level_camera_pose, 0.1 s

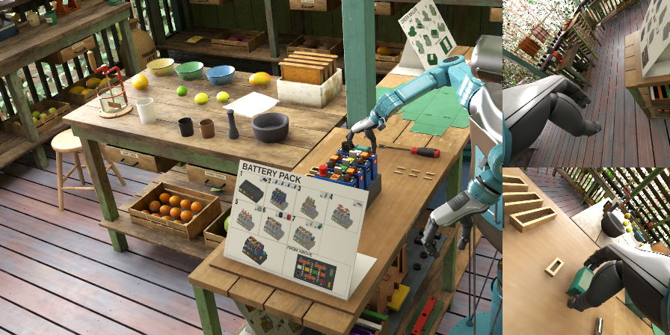R 273 1125 1932, 0 100 0, -84 0 54, 72, tips 15 3 125, 21 90 126, 3 90 125. L 312 841 997, 0 100 0, 99 0 13, 43, tips 15 -18 125, 21 -76 126, 5 -76 126. Base. Camera 2036, -6 51 86, 99 12 0
R568781733500600500416500554072t500500500i500500500m500500500 L578710499500600500599500513043t500500500i500500500m500500500 B500500500

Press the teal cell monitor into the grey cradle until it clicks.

R568781733500600500416500554070t500502500i500498500m501497500
